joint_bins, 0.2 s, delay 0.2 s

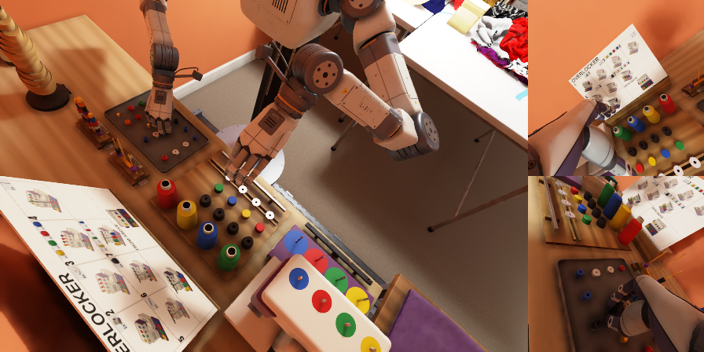R joints 29 39 -65 109 27 -53 27, 450 -78 779, 0 0 -100, 77 64 0, 12, tips 15 33 125, 23 60 126, 6 61 125, -10 41 66, -21 39 59. L joints 43 62 -30 126 55 -90 45, 500 290 1073, 0 0 -100, -100 0 0, 96, tips 15 12 123, 21 -106 124, 4 -106 125, -13 -107 122, -28 -104 102. Torso joints 745. Base. Camera 790 448 1550, -50 -19 -85, -65 73 22

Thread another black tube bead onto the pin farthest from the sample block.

128 128 128 128 128 128 128 0 128 126 128 128 130 128 128 127 128 128 128 128 128 128 128 128 128 128 128 128 128 128 255 128 128 128 128 128 128 128 128 128 128 128 128 128 128 128 128 128 128 128
